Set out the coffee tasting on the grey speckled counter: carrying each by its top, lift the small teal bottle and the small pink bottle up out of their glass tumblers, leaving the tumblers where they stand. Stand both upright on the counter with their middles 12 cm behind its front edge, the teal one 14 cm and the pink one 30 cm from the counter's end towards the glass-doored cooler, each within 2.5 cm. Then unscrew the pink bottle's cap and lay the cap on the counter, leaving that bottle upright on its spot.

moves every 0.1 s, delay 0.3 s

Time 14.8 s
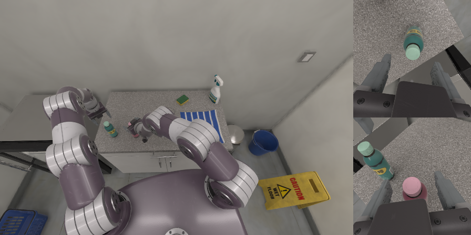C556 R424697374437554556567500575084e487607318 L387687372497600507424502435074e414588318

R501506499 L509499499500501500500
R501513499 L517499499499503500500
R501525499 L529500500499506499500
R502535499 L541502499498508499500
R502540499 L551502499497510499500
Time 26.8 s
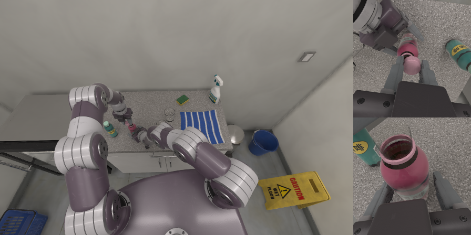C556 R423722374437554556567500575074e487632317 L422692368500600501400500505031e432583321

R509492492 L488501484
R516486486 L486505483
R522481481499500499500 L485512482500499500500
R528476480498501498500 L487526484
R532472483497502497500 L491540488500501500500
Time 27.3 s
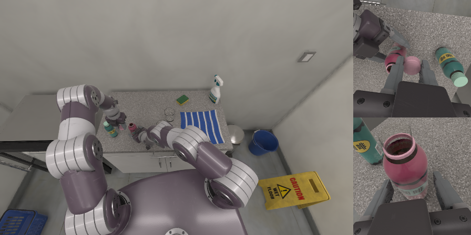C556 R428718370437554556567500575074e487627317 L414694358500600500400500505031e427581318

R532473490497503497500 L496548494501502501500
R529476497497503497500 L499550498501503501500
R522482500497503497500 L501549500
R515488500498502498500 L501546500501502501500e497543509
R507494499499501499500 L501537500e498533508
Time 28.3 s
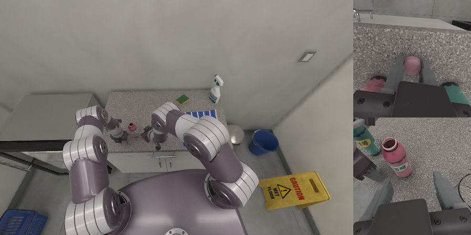C556 R446703364444562555571500571074e493601318 L410733354500600500400500509031e421613323

hold
hold
L501493499
L501486499
L501475499
R502499499 L501466499
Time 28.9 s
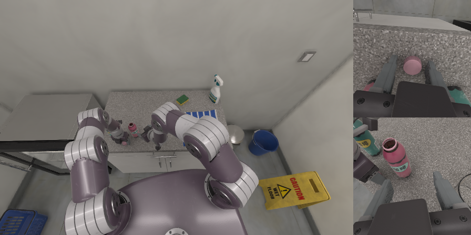C556 R446703364444562555571500571074e492601318 L410734354500600500400500509052e421614323

L501457500
L501451499
L501449499
L501450499
L501454499
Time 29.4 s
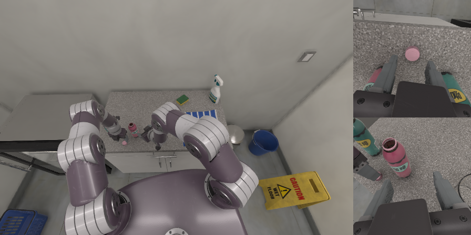C556 R446703364444562555571500571074e492601318 L410717355500600501400500509052e422596321

L501461498
L501472499
L501481500
L501490499
L501496499
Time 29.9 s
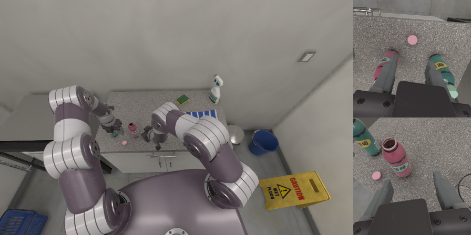C556 R446703364444562555571500571074e492601318 L410694354500600501400500509052e423578316

hold
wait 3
L502499500
hold
L501499500
hold
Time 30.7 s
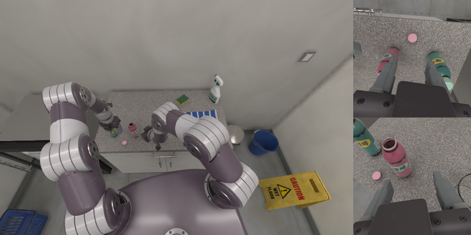C556 R446703364444562555571500571074e492601318 L410691355500600500400500509052e424576316

hold
hold
hold
hold
hold
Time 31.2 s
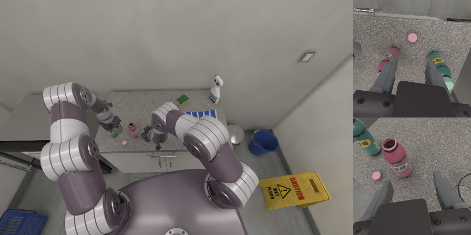C556 R446703364444562555571500571074e492601318 L410691355500600500400500509052e424577316

hold
hold
hold
hold
hold
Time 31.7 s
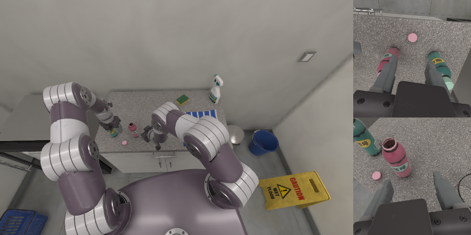C556 R446703364444562555571500571074e492601318 L410691355500600500400500509052e424577316

done
